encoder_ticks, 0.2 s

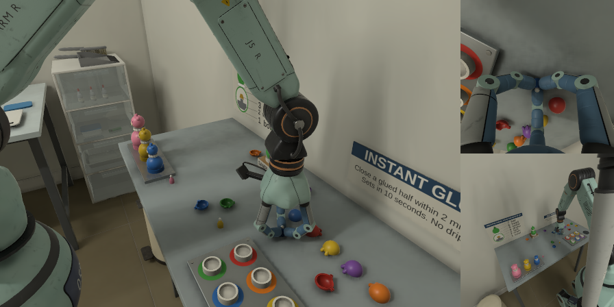R joints 15 33 108 4 31 -19, 432 -128 806, -1 0 -100, 100 1 -1, 7, tips 0 -11 133, 10 6 133, -10 6 133. Torso joints 239. Base. Camera 145 -501 1239, 38 79 -47, 89 -45 -4
2222,2420,3275,2096,2400,1829,7,0,-11,133,10,6,133,-10,6,133,239,0,0,2048

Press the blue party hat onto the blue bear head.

2222,2421,3275,2097,2399,1829,0,0,-3,126,-1,-1,123,1,-1,123,239,0,0,2048
